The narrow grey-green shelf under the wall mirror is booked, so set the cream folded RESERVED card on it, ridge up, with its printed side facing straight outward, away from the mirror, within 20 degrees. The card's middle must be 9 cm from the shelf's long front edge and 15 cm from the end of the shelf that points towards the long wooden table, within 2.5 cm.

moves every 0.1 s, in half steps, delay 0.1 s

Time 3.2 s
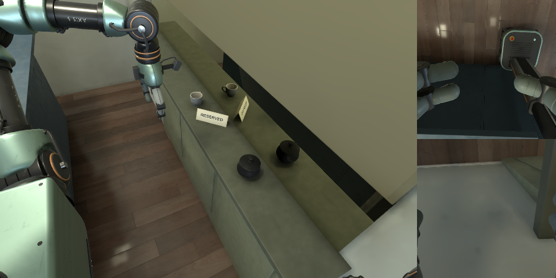C545 R600668275500600500457500590126t500425646i512574647m488574647e532637242 L466606386500600500543500410050t500534633i512467631m488467631e388545369

hold
hold
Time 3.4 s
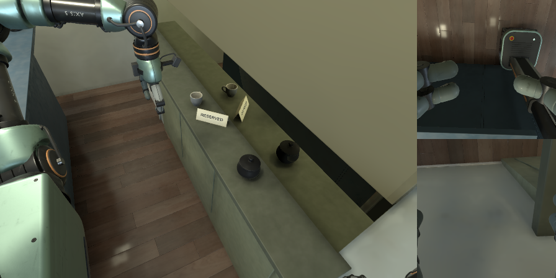C545 R600667275500600500457500590126t500425646i512574647m488574647e532635242 L466605386500600500543500410050t500534631i512467632m488467632e388543369

hold
hold
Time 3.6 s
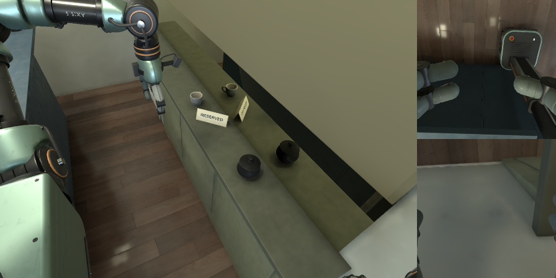C545 R600667275500600500457500590126t500425646i512574647m488574647e532635242 L466605386500600500543500410050t500534631i512467632m488467632e388543369

hold
hold
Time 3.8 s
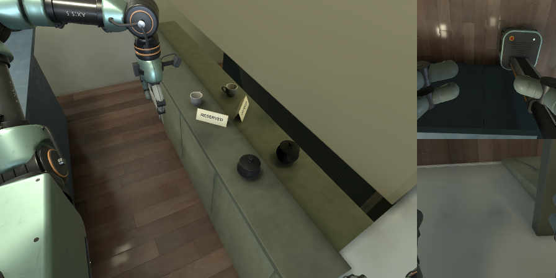C545 R600667275500600500457500590126t500425646i512574647m488574647e532635242 L467605386500600500543500410050t500534631i512467632m488467632e388543369

L499498497498500499500
L502500497497502496500
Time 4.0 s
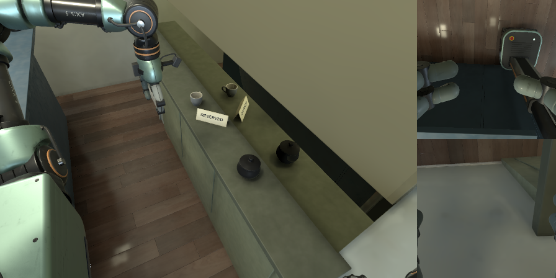C545 R600667275500600500457500590126t500425646i512574647m488574647e532635242 L466605386500600500543500410050t500534631i512467632m488467632e388543369

L503502495496502495500
L504502493496502495500
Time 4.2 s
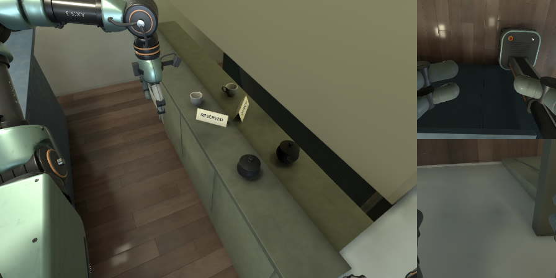C545 R600667275500600500457500590126t500425646i512574647m488574647e532635242 L467605386501600499543498410050t500534631i512467632m488467632e388544370

L504500493494502494500
L507500492490504492500
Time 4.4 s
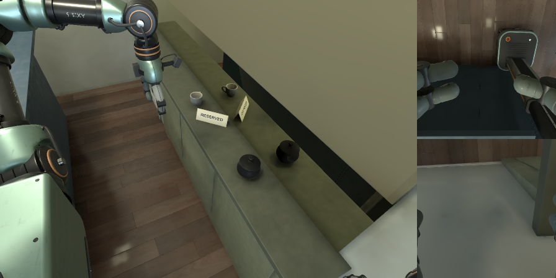C545 R600667275500600500457500590126t500425646i512574647m488574647e532635242 L467606385503600497542496409050t500534631i512467632m488467632e387545370

L508502490489504491500
L509504491489504491500
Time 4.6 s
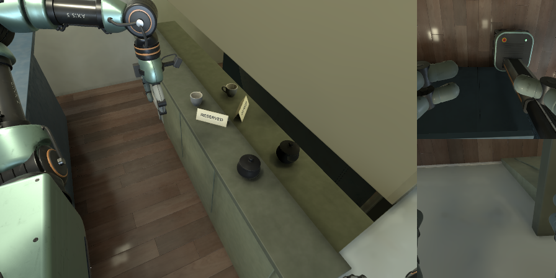C545 R600667275500600500457500590126t500425646i512574647m488574647e532635242 L468606385505600494541492409050t500534631i512467632m488467632e387546372

L512504491488506489500
L513502489486506488500
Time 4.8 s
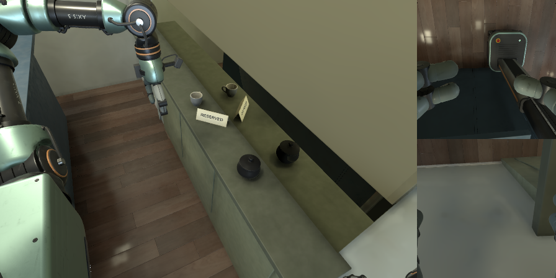C545 R600667275500600500457500590126t500425646i512574647m488574647e532635242 L470606384508599490539487409050t500534631i512467632m488467632e386549374

L514502487484506487500
L514502487483506486500
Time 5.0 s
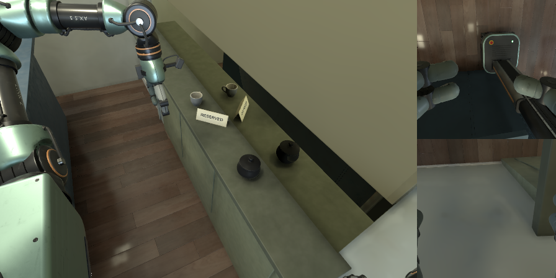C545 R600667275500600500457500590126t500425646i512574647m488574647e532635242 L471607383512598484537481409050t500534631i512467632m488467632e386551376

L517500486482506483500
L517500486482508483500
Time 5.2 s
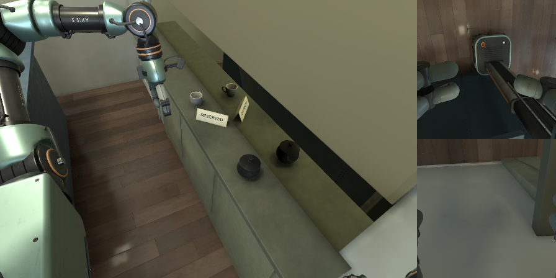C545 R600667275500600500457500590126t500425646i512574647m488574647e532635242 L473607382516596478534474410050t500534631i512467632m488467632e385555378

L519500486480508482500
L520500484479508479500
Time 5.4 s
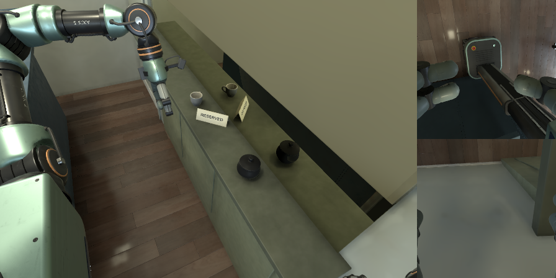C545 R600667275500600500457500590126t500425646i512574647m488574647e532635242 L475607381522593472529466411050t500534631i512467632m488467632e385559381

L520498484478508478500
L521496482476508477500
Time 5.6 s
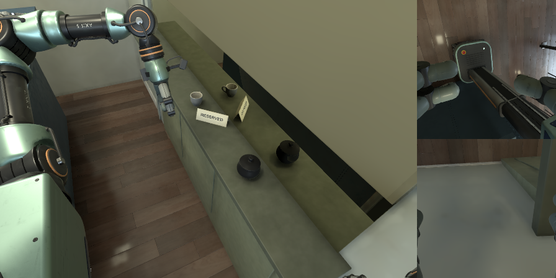C545 R600667275500600500457500590126t500425646i512574647m488574647e532635242 L478607380527589464524458413050t500534631i512467632m488467632e384564383

L522494485476508477500
L523492483477508476500
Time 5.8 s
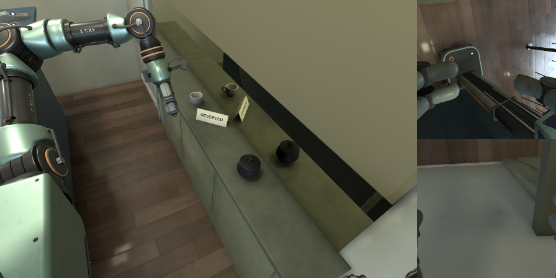C545 R600667275500600500457500590126t500425646i512574647m488574647e532635242 L481607378533583456518449416050t500534631i512467632m488467632e384570386

L523490483475508475500
L524488481474508472500
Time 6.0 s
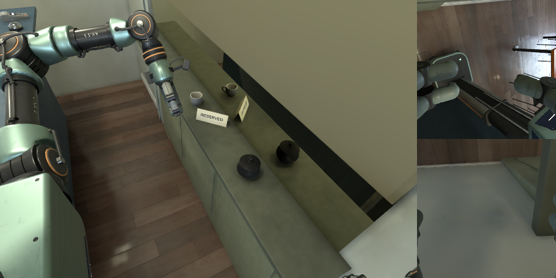C545 R600667275500600500457500590126t500425646i512574647m488574647e532635242 L483606377538577448511441420050t500534631i512467632m488467632e385576388

L524488486473508471500
L524486486471508470500
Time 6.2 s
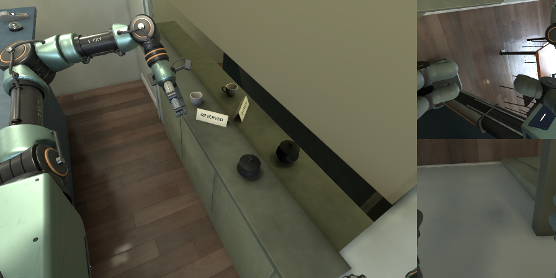C545 R600667275500600500457500590126t500425646i512574647m488574647e532635242 L486605375543568440502433426050t500534631i512467632m488467632e385583391

L524486486471508470500
L524484486471506470500
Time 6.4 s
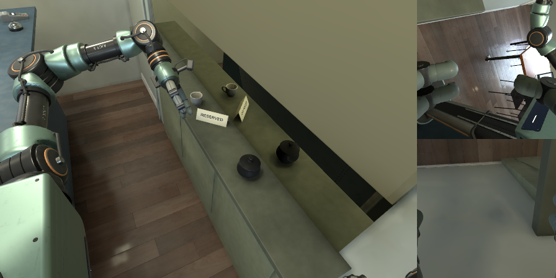C545 R600667275500600500457500590126t500425646i512574647m488574647e532635242 L489603374548556432493426434050t500534631i512467632m488467632e387591392

L521482487470506467500
L522478489468506466500
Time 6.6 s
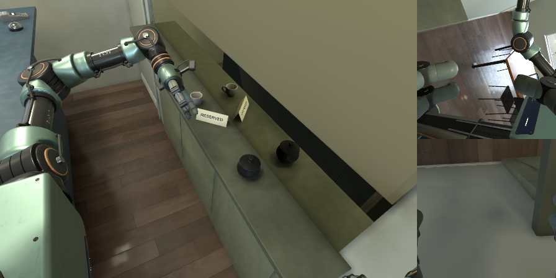C545 R600667275500600500457500590126t500425646i512574647m488574647e532635242 L492602373552543426483420442050t500534631i512467632m488467632e388598393

L521478491467506465500
L523478492467504465500
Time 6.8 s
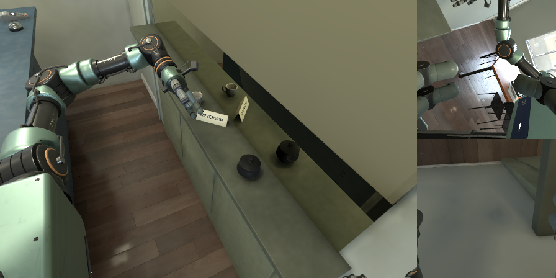C545 R600667275500600500457500590126t500425646i512574647m488574647e532635242 L495599372554528421472417451050t500534631i512467632m488467632e390605394

L521480496467502468500
L520478497463502468500
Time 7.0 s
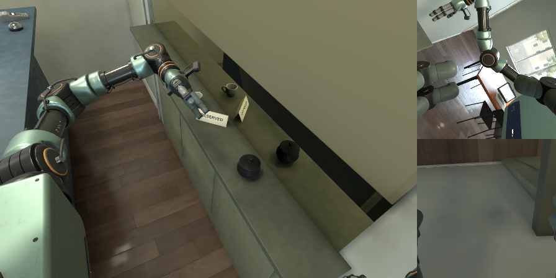C545 R600667275500600500457500590126t500425646i512574647m488574647e532635242 L498597372555511418461416462050t500534631i512467632m488467632e394614394

L514466499452506471500
L500450504435512485500
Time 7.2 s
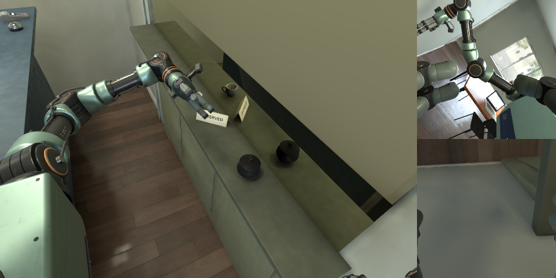C545 R600667275500600500457500590126t500425646i512574647m488574647e532635242 L500594372555495417451417473050t500534631i512467632m488467632e397622393

L484440512427520500500
L473438524425526511500
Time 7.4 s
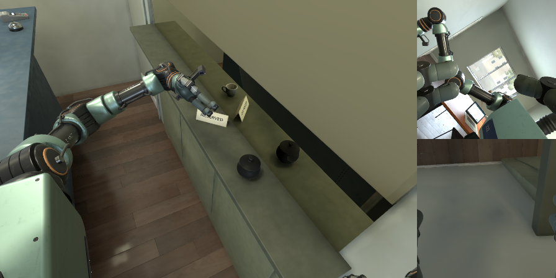C545 R600667275500600500457500590126t500425646i512574647m488574647e532635242 L501589373551473418444417493050t500534631i512467632m488467632e402630390

L466440536424532513500
L467446548424536513500
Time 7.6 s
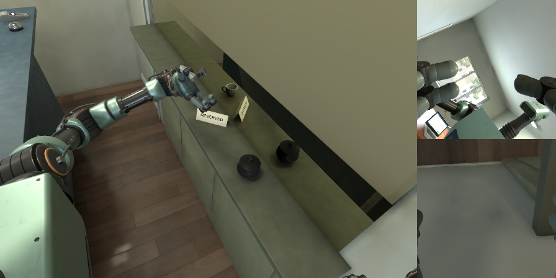C545 R600667275500600500457500590126t500425646i512574647m488574647e532635242 L499582375545453424448417520050t500534631i512467632m488467632e402633389

L467454559423540510500
R499498497 L468462569424542508500
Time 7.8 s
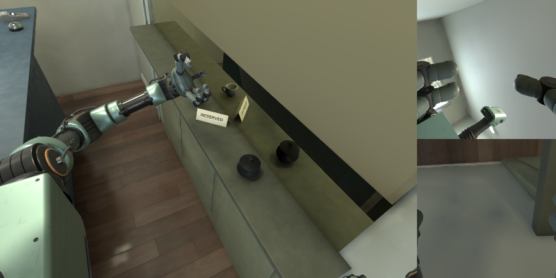C545 R600667275500600500457500590126t500425646i512574647m488574647e532635242 L495576381538436434456424548050t500534631i512467632m488467632e402635388

L470472579424544506500
L471484585427544503500
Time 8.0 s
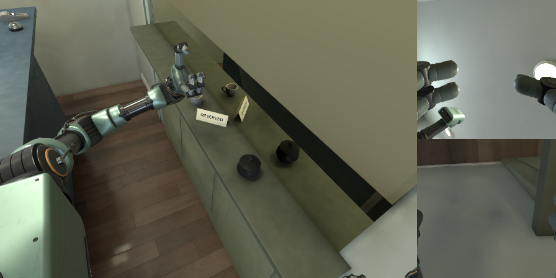C545 R600667275500600500457500590126t500425646i512574647m488574647e532635242 L492572389532420448468440573050t500534631i512467632m488467632e403638387

L470496595426546498500
L472508599428548494500
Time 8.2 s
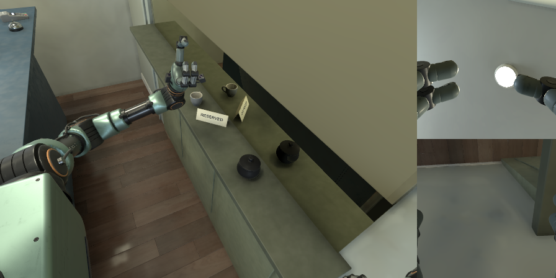C545 R600667275500600500457500590126t500425646i512574647m488574647e532635242 L489570398526410466481461590050t500534631i512467632m488467632e403640385

L475524603427548491500
L492540605426552498500
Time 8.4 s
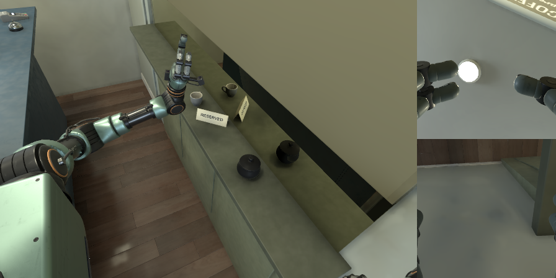C545 R600667275500600500457500590126t500425646i512574647m488574647e532635242 L486571409520403486497485599050t500534631i512467632m488467632e403643384

L534548587437554522500
L575546551459548548500
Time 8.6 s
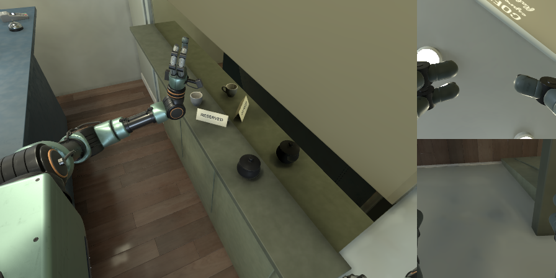C545 R600667275500600500457500590126t500425646i512574647m488574647e532635242 L485575421518402508515511598050t500534631i512467632m488467632e403645382

L593546522477540563500
L592554512483532568500
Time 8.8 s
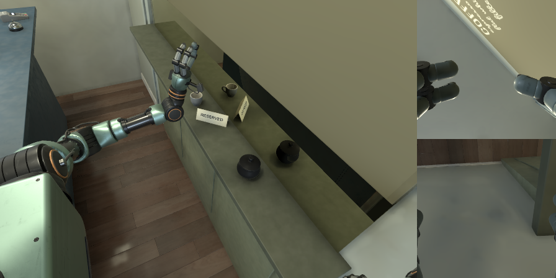C545 R600667275500600500457500590126t500425646i512574647m488574647e532635242 L492580428535408519530530591050t500534631i512467632m488467632e400643383

L585568513481526572500
L571578516479518571500
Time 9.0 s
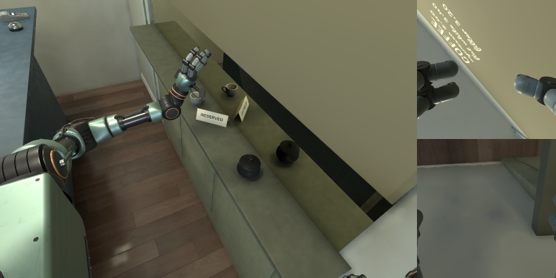C545 R600667275500600500457500590126t500425646i512574647m488574647e532635242 L503586430557420519532543584050t500534631i512467632m488467632e397640384

L555588521476512569500
L540594527475504566500
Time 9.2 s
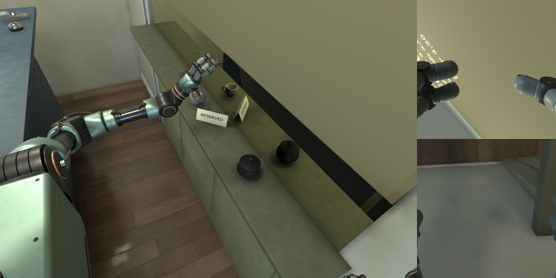C545 R600667275500600500457500590126t500425646i512574647m488574647e532635242 L511595432576438520526556578050t500534631i512467632m488467632e394635386

L526590531476494560500
L518578533485486551500
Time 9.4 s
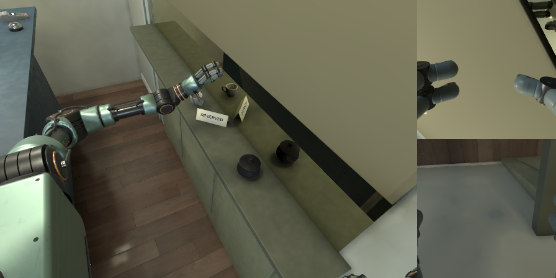C545 R600667275500600500457500590126t500425646i512574647m488574647e532635242 L516605436588459523513568572050t500534631i512467632m488467632e392631388

L515564536492480544500
L512552536497476537500
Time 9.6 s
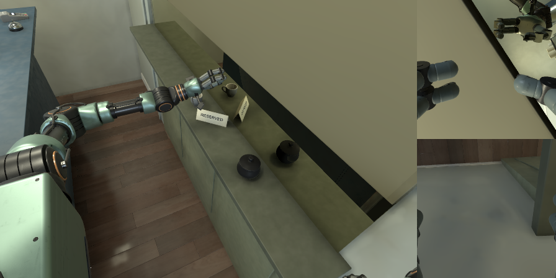C545 R600667275500600500457500590126t500425646i512574647m488574647e532635242 L518615440593478529497574568050t500534631i512467632m488467632e392629388

L508546534501474535500
L502544533502474533500
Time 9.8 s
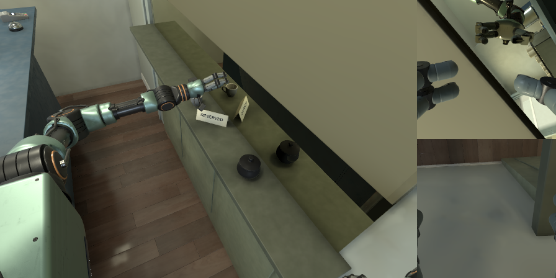C545 R600667275500600500457500590126t500425646i512574647m488574647e532635242 L520621445593490537482573566050t500534631i512467632m488467632e394632388

L498540533499472531500
L492536530497474530500
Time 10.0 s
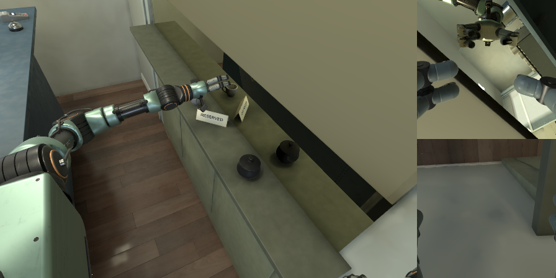C545 R600667275500600500457500590126t500425646i512574647m488574647e532635242 L521626449589501545467570564050t500534631i512467632m488467632e397635387

L491532529497472530500
L487530527495472529500
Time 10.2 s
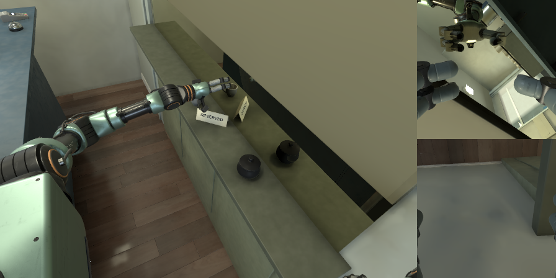C545 R600667275500600500457500590126t500425646i512574647m488574647e532635242 L520631453584511553454566559050t500534631i512467632m488467632e400638386

L485528524494472527500
L482524520494474527500
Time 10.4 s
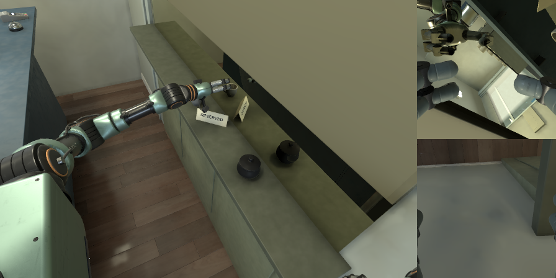C545 R600667275500600500457500590126t500425646i512574647m488574647e532635242 L519634456577520561442562553050t500534631i512467632m488467632e404641385

L480520516493474526500
L478518511492474523500
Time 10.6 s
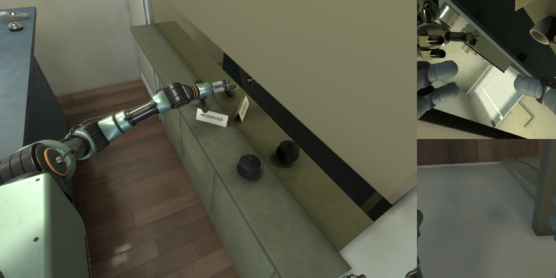C545 R600667275500600500457500590126t500425646i512574647m488574647e532635242 L517638459569528567432557546050t500534631i512467632m488467632e408643385

L476516507493474521500
L475512504489474519500
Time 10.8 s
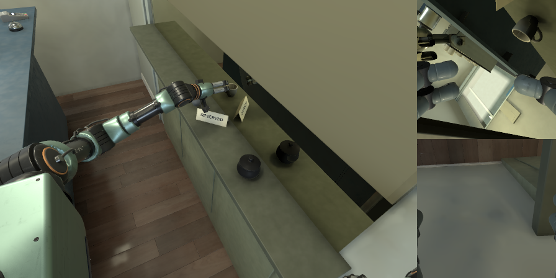C545 R600667275500600500457500590126t500425646i512574647m488574647e532635242 L515640461560536572423552538050t500534631i512467632m488467632e412644384

L473508503485472515500
L469508506477470508500
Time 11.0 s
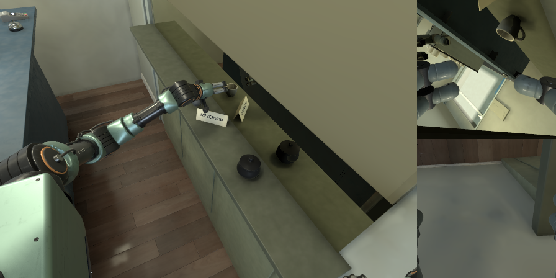C545 R600667275500600500457500590126t500425646i512574647m488574647e532635242 L512642462550542575417547529050t500534631i512467632m488467632e416646383

L467508509470466497500
L466506511461462488500
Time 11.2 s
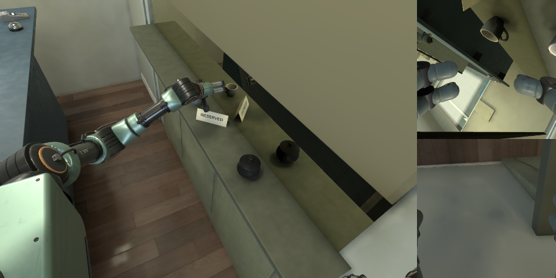C545 R600667275500600500457500590126t500425646i512574647m488574647e532635242 L509643463541549577413546517050t500534631i512467632m488467632e420646383

L468506508459458484500
L469502503458458481500
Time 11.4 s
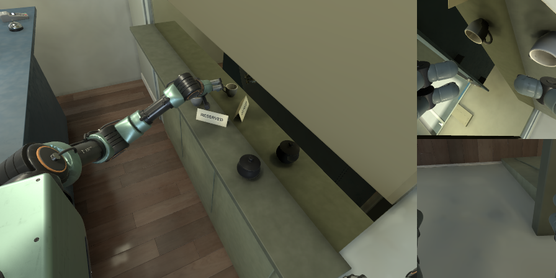C545 R600667275500600500457500590126t500425646i512574647m488574647e532635242 L506644464533558575414551499050t500534631i512467632m488467632e424644384

L471500498460460482500
L472498493461460483500
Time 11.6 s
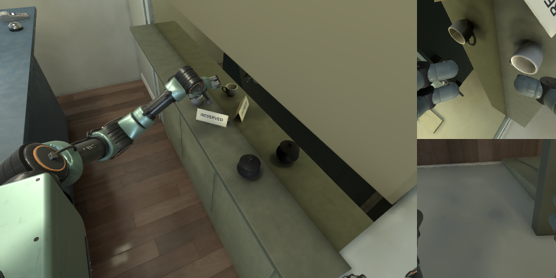C545 R600667275500600500457500590126t500425646i512574647m488574647e532635242 L503645465526567570419554478050t500534631i512467632m488467632e427642385

L475496488465464485500
L476494486468466487500
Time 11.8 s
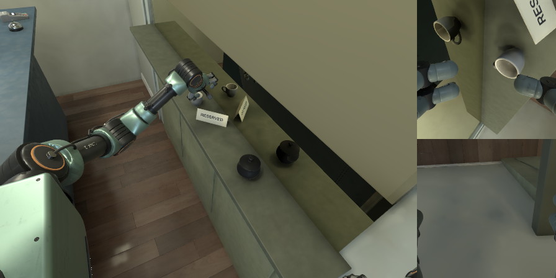C545 R600667275500600500457500590126t500425646i512574647m488574647e532635242 L500646464521575563427555460050t500534631i512467632m488467632e430639386

L478492486470468488500
L482494483473470492500
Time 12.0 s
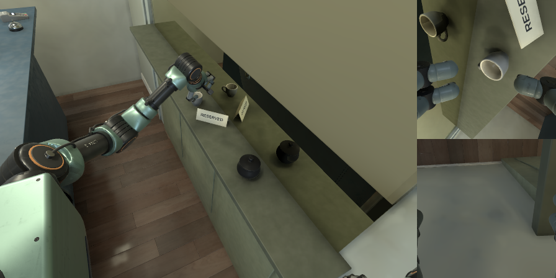C545 R600667275500600500457500590126t500425646i512574647m488574647e532635242 L497646463518581556436553445050t500534631i512467632m488467632e431637387

L483492481474472493500
L486490481476476494500
